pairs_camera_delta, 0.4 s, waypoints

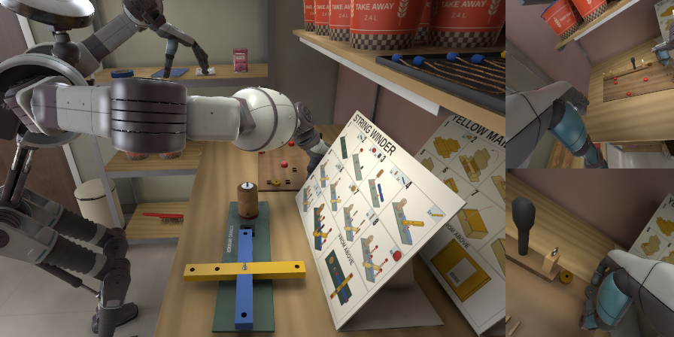R 236 53 953, 2 88 48, 100 -1 -3, 22, tips 24 29 133, 25 87 135, 8 54 92. L -244 -354 1111, 2 88 47, -91 21 -35, 119, tips 21 14 152, 30 -130 154, 6 -130 154. Camera 1406, -2 -88 -47

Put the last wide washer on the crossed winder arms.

R: position x=-4 y=-9 z=-6 rotation rx=+0.0 ry=+0.1 rz=-0.1 grip=+3 thumb thumb_x=+0 thumb_y=-3 thumb_z=+1 index index_x=+0 index_y=+0 index_z=+0 middle middle_x=+0 middle_y=+0 middle_z=+0 | L: position x=+0 y=+0 z=+0
